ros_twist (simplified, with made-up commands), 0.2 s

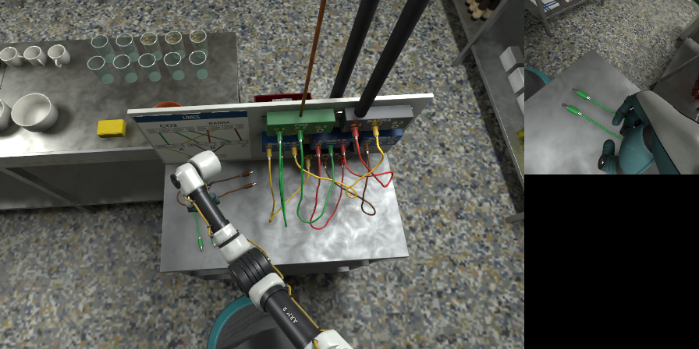R 550 -111 967, -27 -27 -92, 22 92 -33, 13, tips 17 28 106, 17 67 108, 6 43 75, -10 40 66, -22 39 59. Base. Camera 214 -131 2003, 32 -17 -93, -49 -87 -1

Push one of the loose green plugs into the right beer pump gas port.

twist: {linear: {x: 0.015, y: 0.020, z: -0.006}, angular: {x: -0.03, y: 0.02, z: 0.00}}
gripper: {position: 0.013}
thumb: {thumb_x: 0.000, thumb_y: 0.000, thumb_z: 0.000}
index: {index_x: 0.000, index_y: 0.000, index_z: 0.000}
middle: {middle_x: 0.000, middle_y: 0.000, middle_z: 0.000}
ring: {ring_x: 0.000, ring_y: 0.000, ring_z: 0.000}
little: {little_x: 0.000, little_y: 0.000, little_z: 0.000}
cmd_vel: {linear: {x: 0.043, y: 0.086}, angular: {z: 0.34}}
